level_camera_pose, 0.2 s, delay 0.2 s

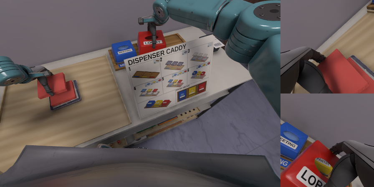R 60 374 558, 0 100 1, -10 -1 100, 96, tips 15 -22 117, 21 116 119, 4 116 121. L -432 456 324, 1 100 -3, 44 -3 -90, 96, tips 15 18 119, 22 -109 123, 4 -107 125. Base. Camera 565, 0 86 51, 100 0 0
R515593389500600501490499600096t500500500i500500500m500500500 L392614331501600497544497410096t500500500i500500500m500500500 B500500500

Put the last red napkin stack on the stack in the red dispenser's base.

R515593389500600500490499600096t499505502i500495502m500494502 L396616329501600497544497410095t499495501i500507503m500502500
